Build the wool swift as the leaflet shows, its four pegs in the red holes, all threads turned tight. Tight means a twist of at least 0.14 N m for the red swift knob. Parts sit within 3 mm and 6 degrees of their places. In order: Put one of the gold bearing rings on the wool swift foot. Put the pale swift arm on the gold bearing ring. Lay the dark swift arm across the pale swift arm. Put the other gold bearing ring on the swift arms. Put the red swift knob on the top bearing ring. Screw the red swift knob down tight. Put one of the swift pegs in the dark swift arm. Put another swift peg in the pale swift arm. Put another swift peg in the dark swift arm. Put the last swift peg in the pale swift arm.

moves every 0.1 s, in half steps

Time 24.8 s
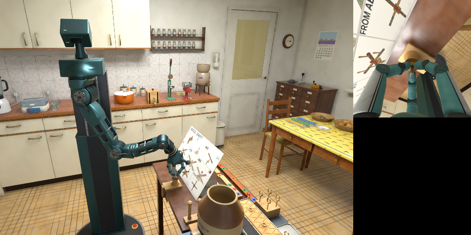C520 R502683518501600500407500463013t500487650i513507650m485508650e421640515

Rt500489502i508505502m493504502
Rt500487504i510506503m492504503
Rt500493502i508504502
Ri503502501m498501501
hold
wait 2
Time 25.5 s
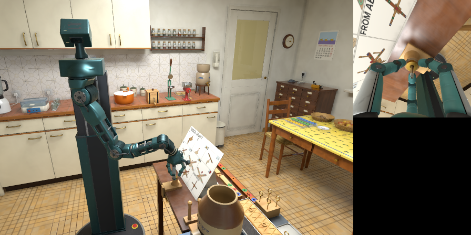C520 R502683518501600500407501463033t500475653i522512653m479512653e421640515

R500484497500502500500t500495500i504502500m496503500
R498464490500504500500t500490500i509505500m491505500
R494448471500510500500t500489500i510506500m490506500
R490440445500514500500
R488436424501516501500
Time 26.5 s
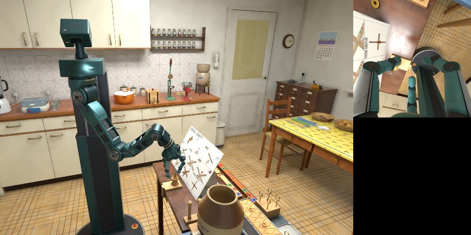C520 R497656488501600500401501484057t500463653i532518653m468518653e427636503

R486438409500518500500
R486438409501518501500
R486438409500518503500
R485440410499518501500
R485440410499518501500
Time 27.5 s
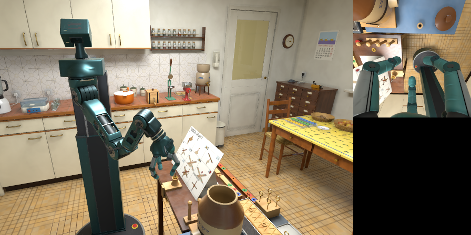C520 R489624440500600501401500517057t500463653i532518653m468518653e437614473

R492464449499510499500
R494476468500508500500
R496488483
hold
hold
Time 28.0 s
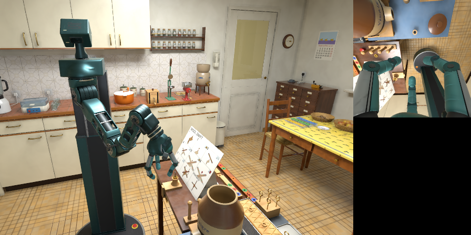C520 R488618432500600501403500523057t500463653i532518653m468518653e438608468

hold
B499500498
B496500495
B491500490
B486500484
B481500478
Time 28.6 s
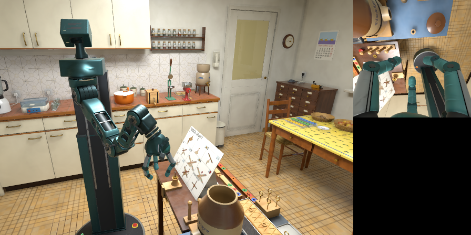C520 R484619432500600501403499525057t500463653i532518653m468518653e435609470

R497498503 B476501473
B471501468
B467501464
R499498501 B462501460
B458502454
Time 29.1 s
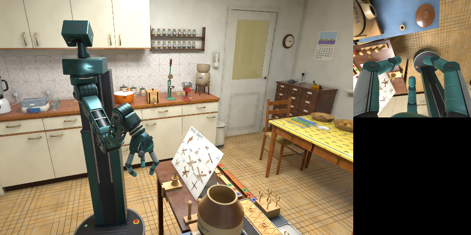C520 R468619436500600501407500537057t500463653i532518653m468518653e424609479

B454502449
B451503445
B447503442
R500500500 B443503438
B440504435
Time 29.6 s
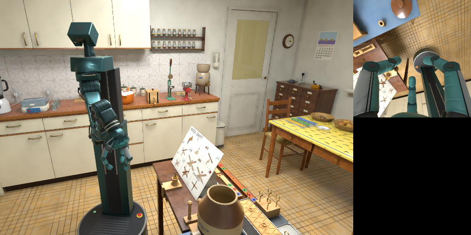C520 R441619447500600501417500555057t500463653i532518653m468518653e407608498

B437504430
B434504429
B432505426
B430505422
B428506422
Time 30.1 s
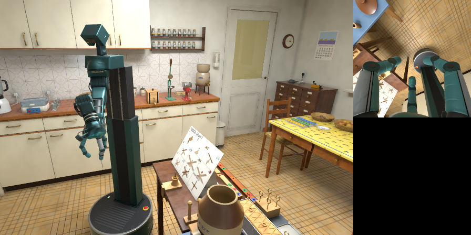C520 R410618470500600501435500576057t500463653i532518653m468518653e392608528

R501500501 B426506421
B425506419
B424506419
B424506417
R501500499 B423506416
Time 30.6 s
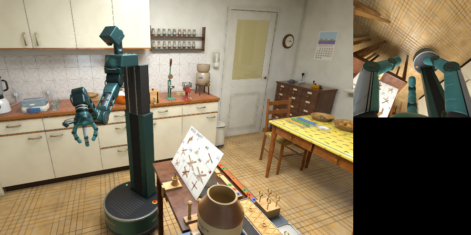C520 R385618504500600500461500592057t500463653i532518653m468518653e385609565

B423506417
B424506417
B425507417
B426507419
B427506422
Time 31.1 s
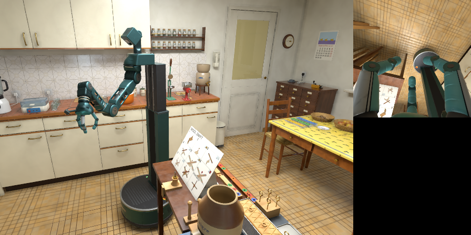C520 R371618546501600500492500600057t500463653i532518653m468518653e390609603

B429506425
B431506426
B433505428
B435505432
B438505434
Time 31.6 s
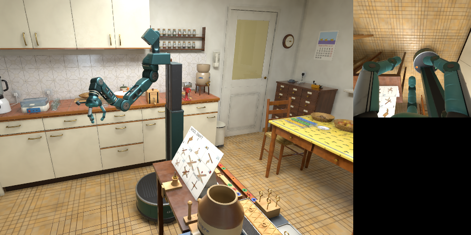C520 R371618584501600500519500598057t500463653i532518653m468518653e405609635

R500500497 B441504438
B444504443
B448503446
R500502497 B452503451
B456503455
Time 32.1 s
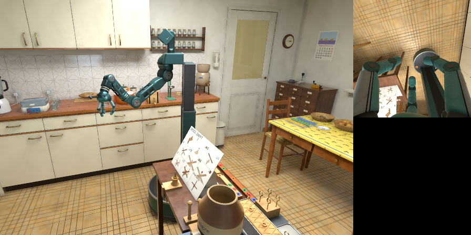C520 R378618615500600500541500591057t500463653i532518653m468518653e422608656

B460502460
R499500499 B464502466
B468501471
B473501476
B478501481
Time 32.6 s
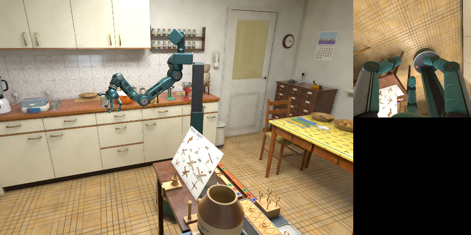C520 R386618632500600500554500584057t500463653i532518653m468518653e436608668

R499502499 B483501485
R497502497 B487500490
B492500494
hold
hold
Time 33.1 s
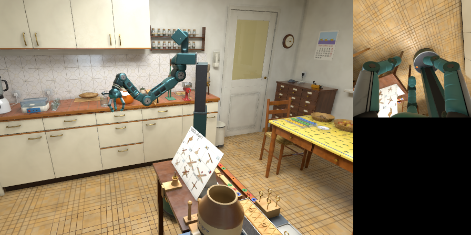C520 R390618636500600500557500582057t500463653i532518653m468518653e441608670

hold
hold
hold
hold
hold
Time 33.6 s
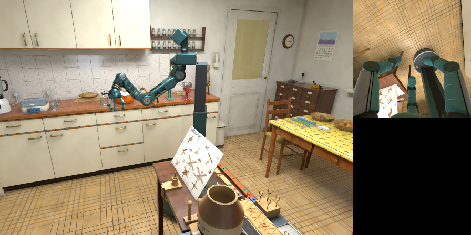C520 R390618636501600500557500582057t500463653i532518653m468518653e441608670

hold
hold
B500500502
B500500507
B500500514
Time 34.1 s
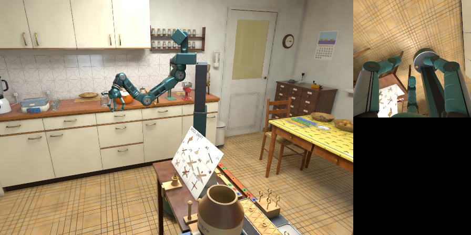C520 R390618636501600500556500583057t500463653i532518653m468518653e441608669

B500500522
B500500529
R500500497 B500500535
B500500542
R501500499 B500500548
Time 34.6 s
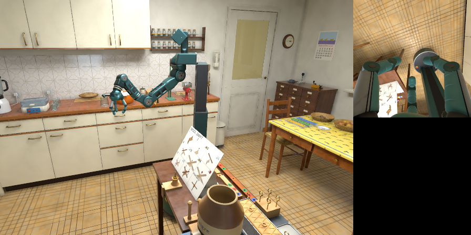C520 R397618621501600500547500588057t500463653i532518653m468518653e444608660

B500500554
B500500560
R501500499 B499500565
B499500569
B500500574
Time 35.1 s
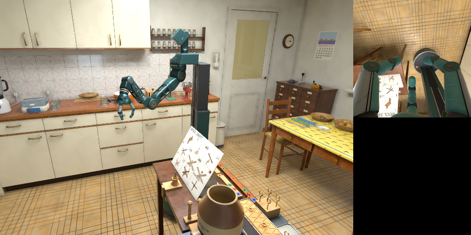C520 R418619594501600500526500597057t500463653i532518653m468518653e455608643

B500500578
R500500500 B500500580
B499500583
B499500584
B499500586
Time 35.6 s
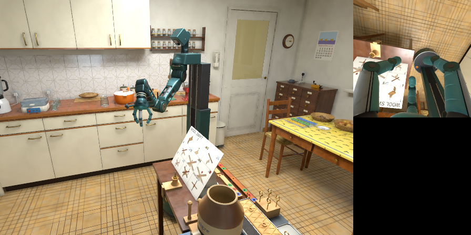C520 R453619566501600501496499600057t500463653i532518653m468518653e474608624

B500500587
B500500587
R500500500 B500500586
B499500585
B499500583
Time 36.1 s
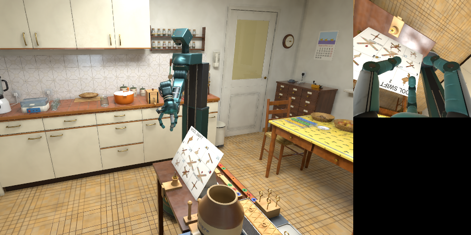C520 R498619550500600501465499594057t500463653i532518653m468518653e500608611

B500500580
B500500577
B499500573
B499500569
R499498501 B500500564
